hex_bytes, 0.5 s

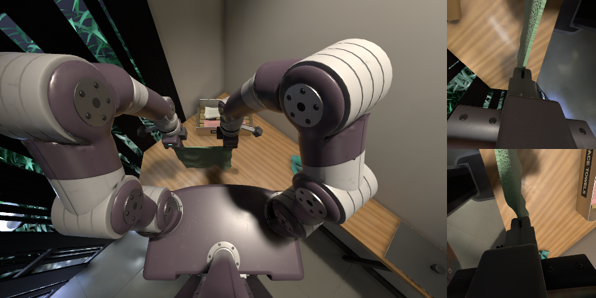R 22 573 305, -2 100 1, 0 -1 100, 5. L -173 574 302, -1 100 1, 0 1 -100, 3. Base. Head 0 63. Camera 1657, 0 89 45, 100 0 0

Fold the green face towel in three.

4C570878A800800800FFFB1D8F978C800800800F81800800800800800
